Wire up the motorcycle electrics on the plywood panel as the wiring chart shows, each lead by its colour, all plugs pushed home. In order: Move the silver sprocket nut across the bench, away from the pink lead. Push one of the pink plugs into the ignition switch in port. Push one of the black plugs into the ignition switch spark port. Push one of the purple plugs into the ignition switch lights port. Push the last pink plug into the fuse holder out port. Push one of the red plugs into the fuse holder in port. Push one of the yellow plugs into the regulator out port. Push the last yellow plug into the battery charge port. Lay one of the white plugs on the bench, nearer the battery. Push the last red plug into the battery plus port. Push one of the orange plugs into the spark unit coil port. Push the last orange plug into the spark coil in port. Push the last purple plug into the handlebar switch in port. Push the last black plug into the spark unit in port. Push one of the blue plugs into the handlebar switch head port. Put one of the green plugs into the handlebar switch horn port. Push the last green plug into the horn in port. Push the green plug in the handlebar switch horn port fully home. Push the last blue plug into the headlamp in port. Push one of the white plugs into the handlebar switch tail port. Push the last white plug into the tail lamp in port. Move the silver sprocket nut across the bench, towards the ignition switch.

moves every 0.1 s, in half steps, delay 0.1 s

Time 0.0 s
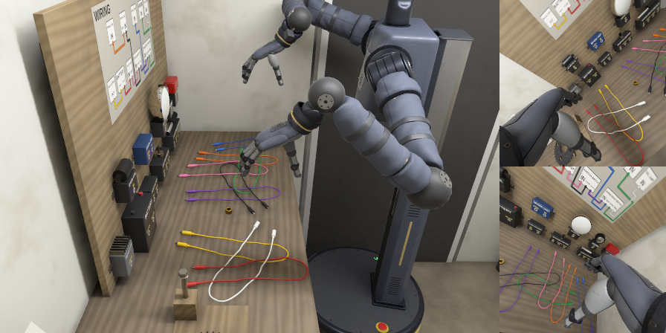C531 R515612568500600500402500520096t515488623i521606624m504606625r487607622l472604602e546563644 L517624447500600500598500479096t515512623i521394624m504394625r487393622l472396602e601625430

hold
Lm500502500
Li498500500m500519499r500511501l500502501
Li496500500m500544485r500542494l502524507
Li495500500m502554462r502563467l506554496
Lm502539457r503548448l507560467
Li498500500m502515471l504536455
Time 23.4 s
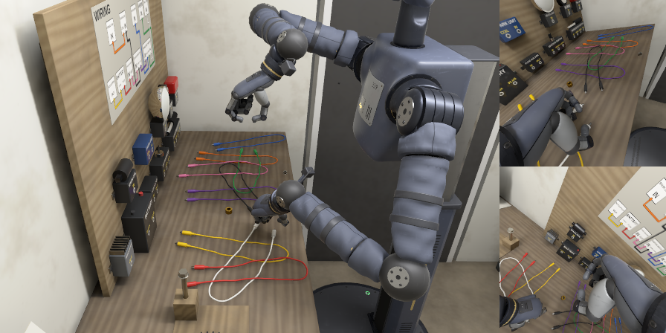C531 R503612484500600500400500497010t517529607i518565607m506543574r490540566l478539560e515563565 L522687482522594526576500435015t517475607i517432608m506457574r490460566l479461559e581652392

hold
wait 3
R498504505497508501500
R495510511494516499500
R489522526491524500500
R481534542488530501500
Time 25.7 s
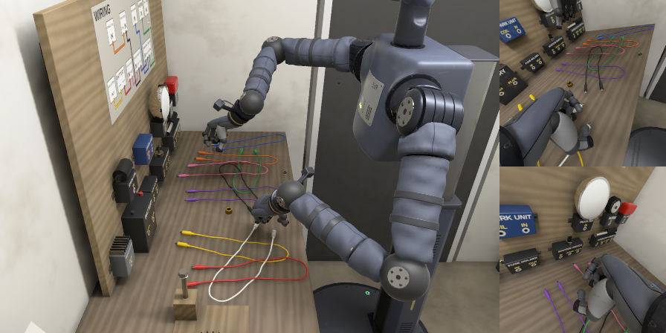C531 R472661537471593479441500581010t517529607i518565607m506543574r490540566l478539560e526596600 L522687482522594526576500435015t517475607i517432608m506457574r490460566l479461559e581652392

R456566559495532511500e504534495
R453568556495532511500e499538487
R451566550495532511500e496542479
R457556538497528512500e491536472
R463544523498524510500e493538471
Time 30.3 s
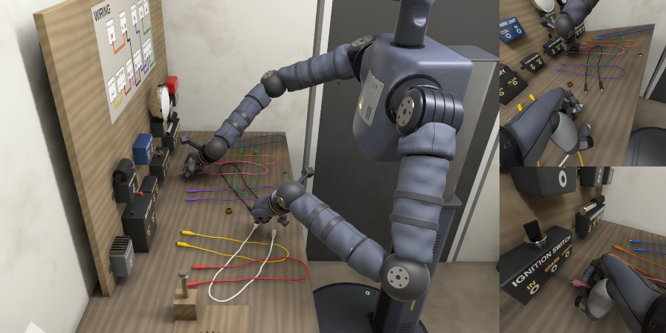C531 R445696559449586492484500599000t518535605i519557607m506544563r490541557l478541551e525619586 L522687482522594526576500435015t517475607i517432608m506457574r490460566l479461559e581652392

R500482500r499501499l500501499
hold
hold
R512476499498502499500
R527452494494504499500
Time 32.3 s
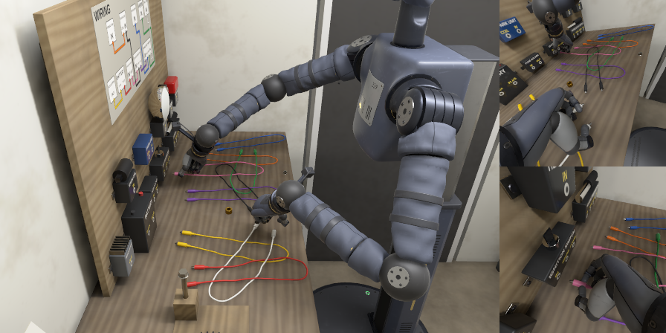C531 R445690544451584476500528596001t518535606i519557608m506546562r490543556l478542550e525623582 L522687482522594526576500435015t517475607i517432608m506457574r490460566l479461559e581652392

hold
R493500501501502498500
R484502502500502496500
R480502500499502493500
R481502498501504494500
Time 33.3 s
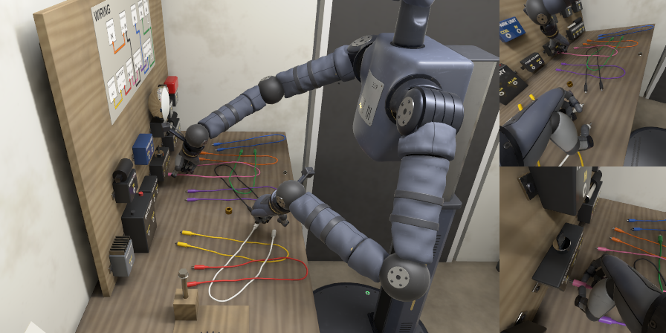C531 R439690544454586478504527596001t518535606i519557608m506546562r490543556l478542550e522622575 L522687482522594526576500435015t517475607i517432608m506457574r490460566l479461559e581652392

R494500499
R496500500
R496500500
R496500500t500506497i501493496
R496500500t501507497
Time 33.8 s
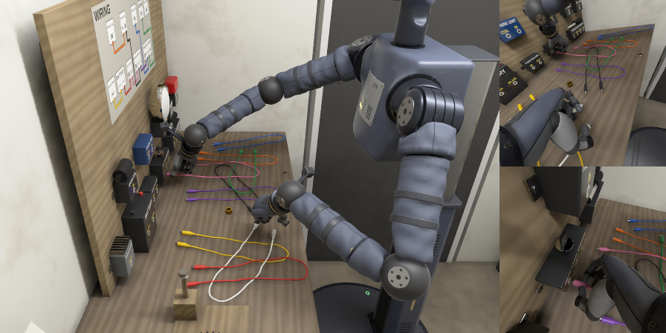C531 R438690544454586478504527596001t518536606i518557608m506546562r490543556l478542550e522622574 L523687482522594526576500435015t517475607i517432608m506457574r490460566l479461559e581652392

Rt502509496i502491495
Rt502510496i502490495
Rt502511495i502489494
Rt502511494i502489493
hold
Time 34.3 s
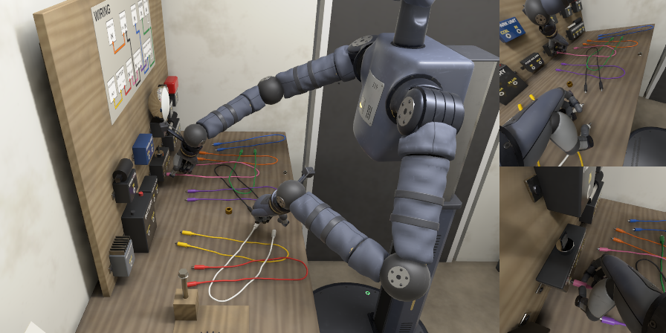C531 R437690544454586478504527596000t517536606i518557608m506546562r490543556l478542550e522622574 L523687482522594526576500435015t517475607i517432608m506457574r490460566l479461559e581652392

hold
R494500499t502514492i503486491m500500501
R491500500t502515492
R488500501
R487500501t503515492i503485491
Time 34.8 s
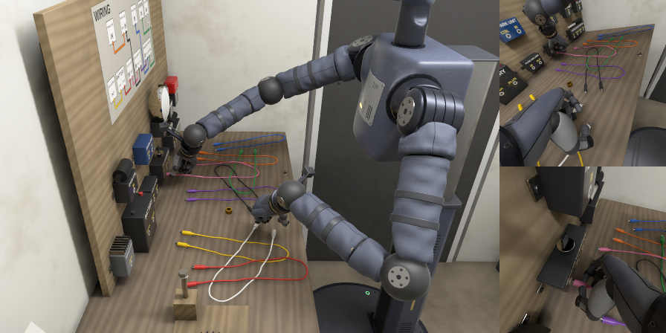C531 R437690544454586478504527596000t517536606i519557608m506546563r490543556l478542550e522622573 L523687482522594526576500435015t517475607i517432608m506457574r490460566l479461559e581652392

R491500500
R494500499t503511494i502488493
R496500500t501504498i501496498
Rt500499500i499500500
Rt500498500i497502499
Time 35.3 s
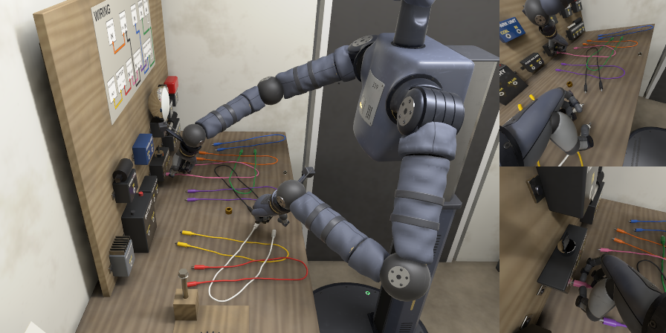C531 R437690545454586478504527596000t516536606i522557608m506546563r490543556l478542550e522622573 L523687482522594526576500435015t517475607i517432608m506457574r490460566l479461559e581652392

Rt500496500i499503500
Rt500496501i499504499
Rt500498500i498503500
Ri499503500m500499502r500499502l500499501
Rt501500500m500498506r500497503l500499503
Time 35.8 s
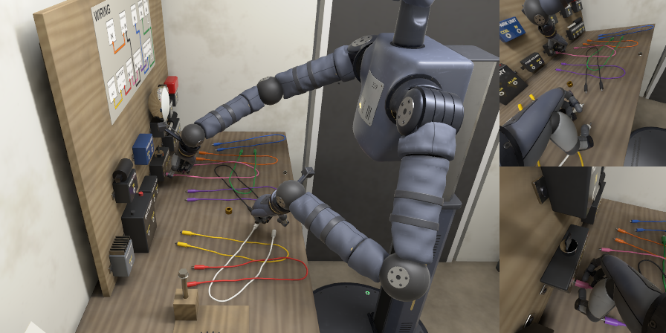C531 R436690544454586478504527596007t516532606i518562608m506546563r490543556l478542551e521622573 L522687482522594526576500435015t517475607i517432608m506457574r490460566l479461559e581652392

Rt501499500m500498507r500498506l501498506
R503500499m500499507r500499505l501499503
R509500500498496499500m500500505r500499504l500500502
R517500501498492499500r500499503l501498503
R519500502500494500500r500500502l501498503
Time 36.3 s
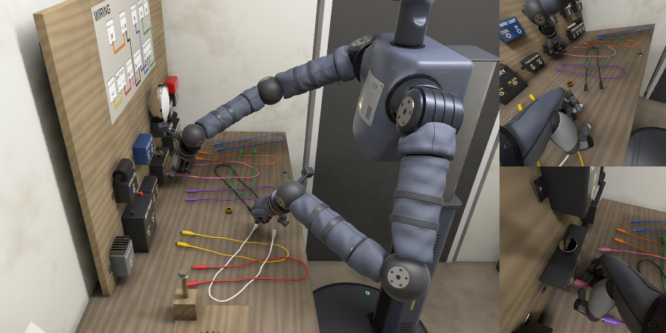C531 R437690544455586476502528596007t517531606i518563608m506543573r490540563l478540556e522622576 L522687481522594526576500435015t517475607i517432608m506457574r490460566l479461559e581652392

R519500502m500500501r500500502l501499503
R512500499
R504500500r500501501
hold
Rt500504501i500496500
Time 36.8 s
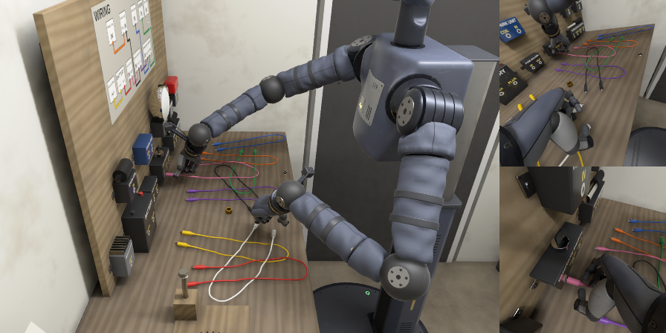C531 R440690544455586476500527596007t517531606i518563608m506543574r490540566l479539559e523622578 L522687481522594526576500435015t517475607i517432608m506457574r490460566l479461559e581652392

Ri500495500
Ri500495500
Rt501502500i501495500
Ri501495500
Rt500502500i500495500
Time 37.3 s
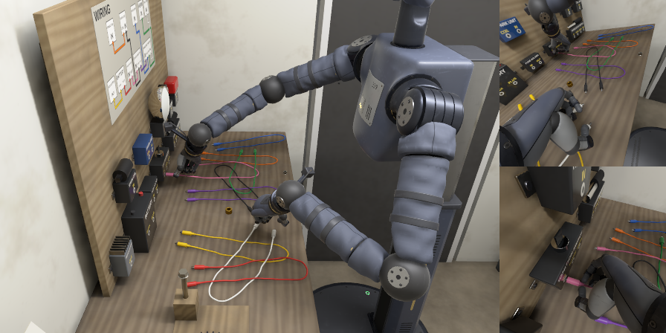C531 R440690544455586476501527596000t518536607i519556608m506543574r490540566l479539559e523622578 L522687482522594526576500435015t517475607i517432608m506457574r490460566l479461559e581652392

Rt500502500i501495500
Rt500503500i500501500
Rt500500499
Rt501505497i501493496m500500499r500500499l500501499
Rt501510494i502487493m500500497r500500497l500500498
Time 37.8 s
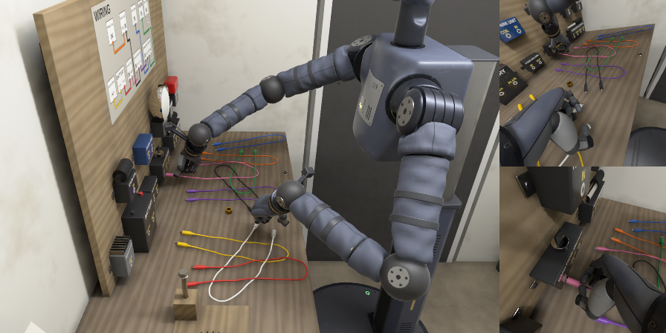C531 R441690544455586476500527596000t518538606i519555608m506543574r490541566l479539559e523622578 L522687482522594526576500435015t517475607i517432608m506457574r490460566l479461559e581652392

R500498500t502515491i503484490l501500497e497492501
R499498497m500500497r500500497l501500497
R495498498t502516490i503484489m500500497r500500497
R490498498m500500497r500500497l500500498
R486496498m500500497r500500497l500500498
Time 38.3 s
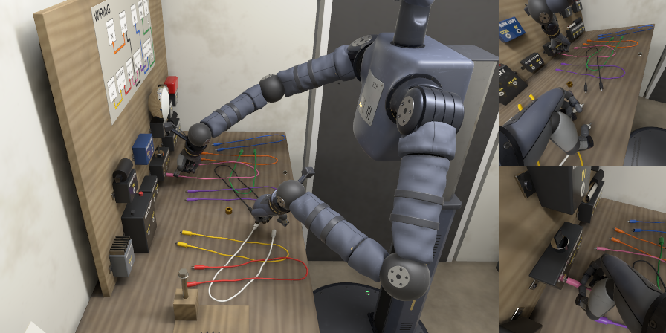C531 R440690544456586476501527596000t517537607i519554609m507543569r490540561l479539555e523622578 L523687482522594526576500435015t517475607i517432608m506457574r490460566l479461559e581652392

R480494500
R476494500m500500497r500501497l500501498
R471494500
R470494499m500500497l500501498
R474496499m500501498r500501498l500501499
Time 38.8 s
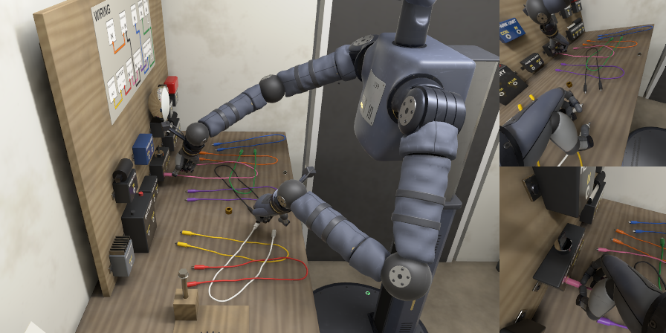C531 R439690545456587476501527596000t517538606i519554609m507544565r490541557l479540552e522621576 L523687482522594526576500435015t517475607i517432608m506457574r490460566l479461559e581652392

hold
hold
R479500497m500501499r499502499l500501499
R486502498
R493502497
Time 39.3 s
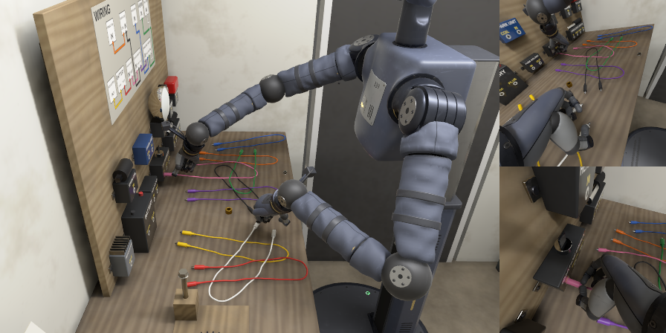C531 R439690545455586476501527596000t517538606i519554609m507545563r490543556l478542551e522621576 L523687482522594526576500435015t517475607i517432608m506457574r490460566l479461559e581652392

R499502497
hold
hold
hold
Rt501508496i502491495
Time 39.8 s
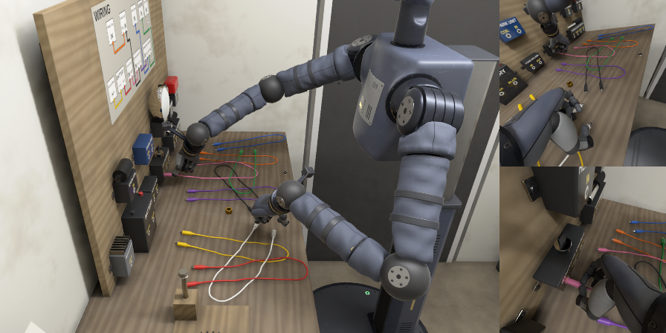C531 R439690544455586476501527596000t517538607i519554609m507545562r490543555l478542551e523622577 L522687482522594526576500435015t517475607i517432608m506457574r490460566l479461559e581652392

Rt500500499i500499500
R497500497t500498500i500501500
Rt499497500i499503500
Rt500496500i499505500
Rt500492500i498510500m500499503r500499502l500499501
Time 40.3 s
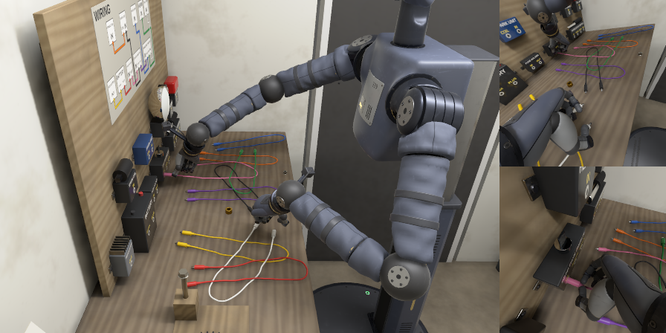C531 R439690544455586476500527596001t517535607i519556609m507545562r490543555l478542551e523622577 L522687481522594526576500435015t517475607i517432608m506457574r490460566l479461559e581652392

Rt500494501i498512499m500499506r501497504l501497503
Rt500496500i499507499r500499504l500499504
Ri500502500m500500506r500498504l501499503
Ri500499500m500500505r500499506l501499506
Rm500499505
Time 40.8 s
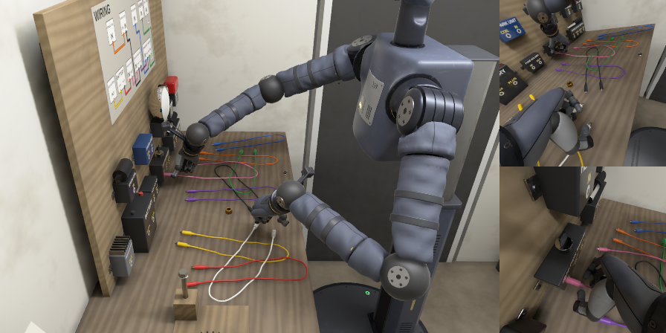C531 R439690544455586476500527596012t517528606i517566608m507544571r490540562l479539556e523622577 L522687482522594526576500435015t517475607i517432608m506457574r490460566l479461559e581652392

Ri500499500
R502500501r500500502
hold
R505496502
R514486504
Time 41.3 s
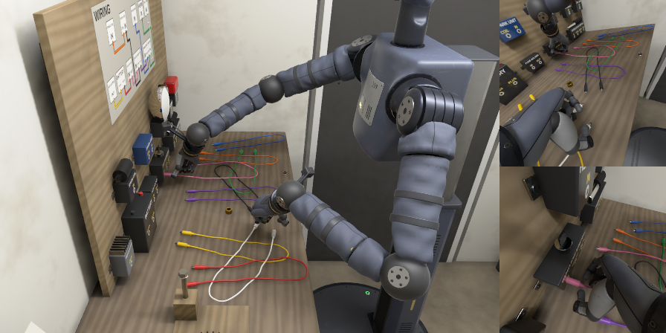C531 R439690544455586476500527596011t517528606i517565608m507543574r490540566l479539559e523622578 L522687482522594526576500435015t517475607i517432608m506457574r490460566l479461559e581652392

R524472506
R535460505
R546450501497494501500e515478555
R554442496491482500500e524472570
R559442491487472499500e533474574
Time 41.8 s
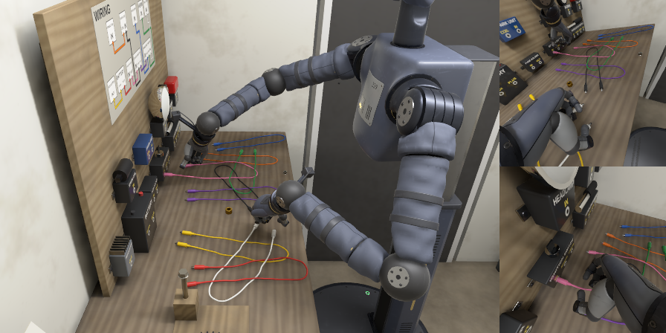C531 R450678545456585471495530595011t517528606i517565608m507543574r490540566l479539559e527617591 L522687481522594526576500435015t517475607i517432608m506457574r490460566l479461559e581652392

R556450488486468498500e536476567
R550460485486466498500
R547466484484464497500
R545472483486464496500
R543476482486464496500
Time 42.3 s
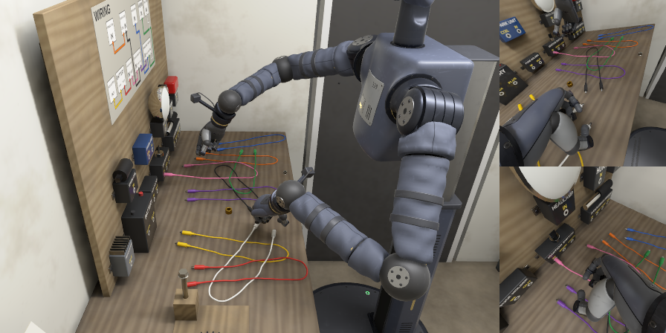C531 R463668540469581450469542586011t517528606i517565608m507543574r490540566l479539559e535613604 L522687482522594526576500435015t517475607i517432608m506457574r490460566l479461559e581652392

R542480479488464497500
R540484479491464496500
R538486478492464494500
R536488479494464495500
R536492479496462498500e511488514
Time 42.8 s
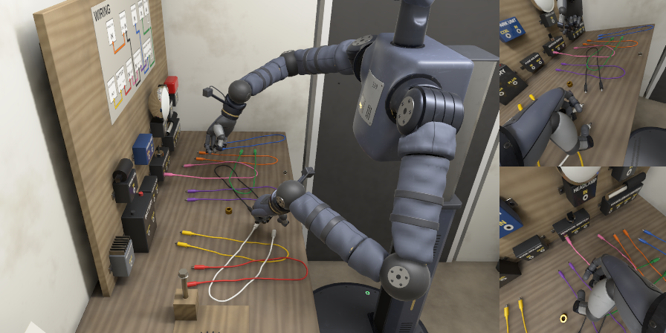C531 R477662534495576435443551564011t517528606i517565608m507543574r490540566l479539559e542609613 L522687482522594526576500435015t517475607i517432608m506457574r490460566l479461559e581652392

R537496477496462498500e510488513
R534498478498464499500
R534500478501462503500
R532502477502462505500
R530506476501464507500
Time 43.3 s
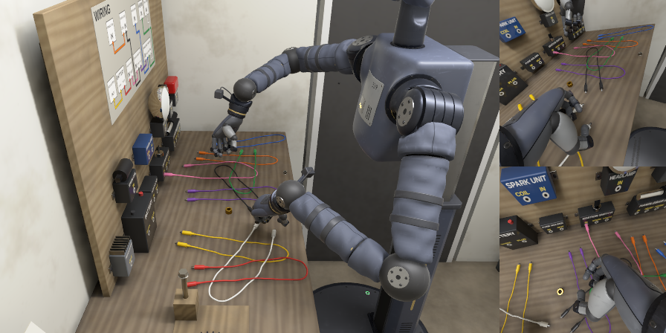C531 R486662528515576437425550542011t517528606i517565608m507543574r490540566l479539559e544608615 L522687482522594526576500435015t517475607i517432608m506457574r490460566l479461559e581652392

R530508478501464507500
R529510480502466510500
R527512479502466514500
R525514478502466516500
R524518480502468516500
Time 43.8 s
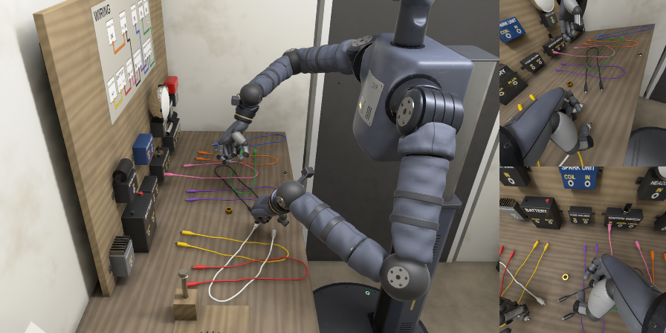C531 R495665522528580447409540512011t517528606i517565608m507543574r490540566l479539559e545609615 L522687482522594526576500435015t517475607i517432608m506457574r490460566l479461559e581652392

R523520482500468515500
R521522483499468517500e505504502
R518524484498468519500e505504502
R518528484495468520500e510512502
R517532486495470520500e512514503
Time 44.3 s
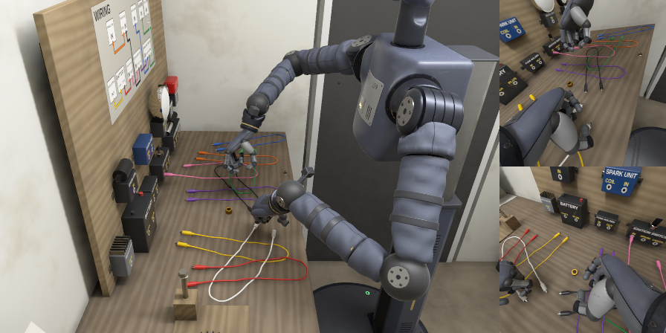C531 R501672518529584454404524482011t517528606i517565608m507543574r490540566l479539559e547612616 L522687482522594526576500435015t517475607i517432608m506457574r490460566l479461559e581652392

R515536487493472521500e510512502
R514542489491470520500
R510544492492472518500
R507540494493478515500
R503534497494484513500
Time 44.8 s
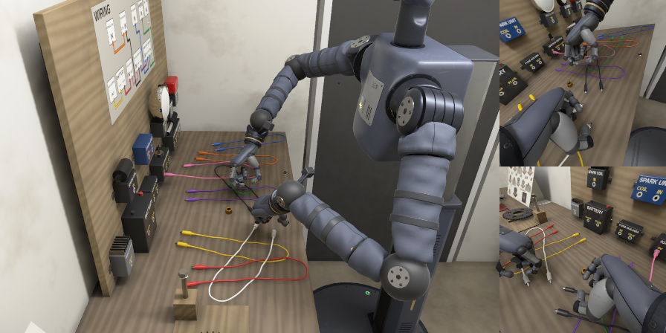C531 R504683515526586456410505457011t517528606i517565608m507543574r490540566l479539559e548615615 L522687482522594526576500435015t517475607i517432608m506457574r490460566l479461559e581652392

R501528498496488509500
R501518498496492505500
hold
R500500500500500500500
R500500500
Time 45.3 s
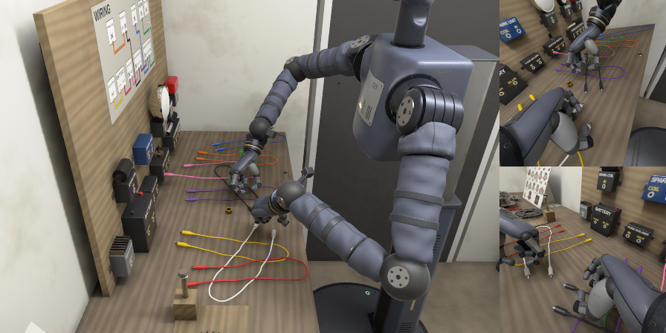C531 R504687515525586455413500451011t517528606i517565608m507543574r490540566l479539559e548616614 L522687482522594526576500435015t517475607i517432608m506457574r490460566l479461559e581652392

hold
hold
R502504486
R505512474
R506532472500498500500
R505548474
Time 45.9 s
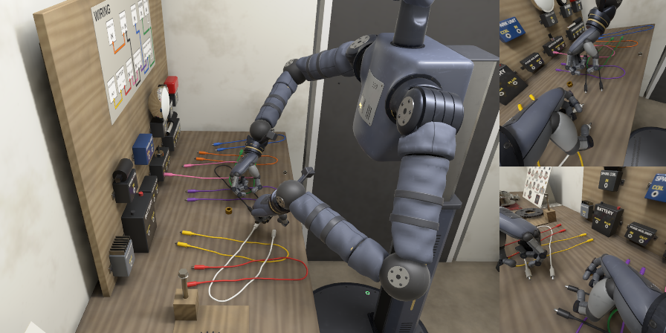C531 R505688512525586455413500451011t517528606i517565608m507543574r490540566l479539559e547618613 L522687482522594526576500435015t517475607i517432608m506457574r490460566l479461559e581652392

R503544484
R500532496500500500500
R500524500
R502518501
R500512500
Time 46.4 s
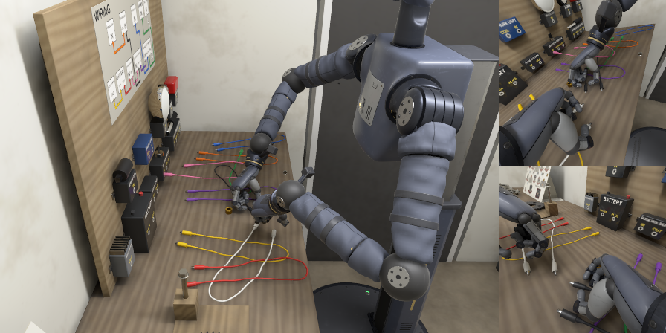C531 R506699508526586455413500450011t517528606i517565608m507543574r490540566l479539559e546625608 L522687482522594526576500435015t517475607i517432608m506457574r490460566l479461559e581652392

R500510500
hold
hold
R500504500501500498500t500504500i500496500
Ri501495500
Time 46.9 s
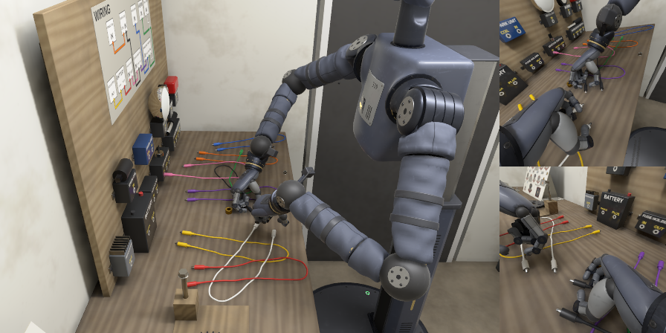C531 R506700508526586455413500450011t517528606i517565608m507543574r490540566l479539559e546626607 L523687482522594526576500435015t517475607i517432608m506457574r490460566l479461559e581652392

Rt500504500
Rt500503500i501495500
Ri500495500
Rt500502500i500495500
Rt499500500i499500500
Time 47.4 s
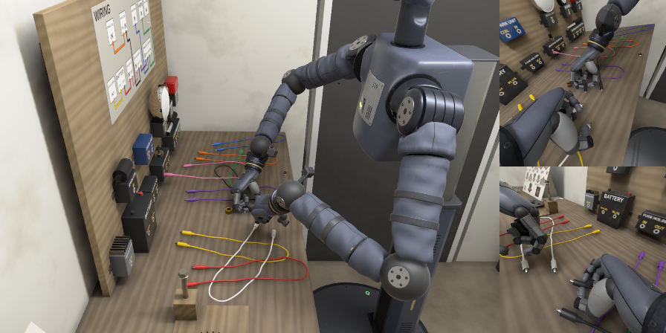C531 R505700508526586456413500450002t518533606i518558608m507543574r490540566l479539559e546626607 L523687482522594526576500435015t517475607i517432608m506457574r490460566l479461559e581652392

Rt500503498i501496498m500500499r500500499
Rt501508496i502491496m500500497r500500497l500500498
Rt501511495i502489494l501500497
Rt501511495i502489494m500500497r500500497
Rm500500497r500500497l501501497
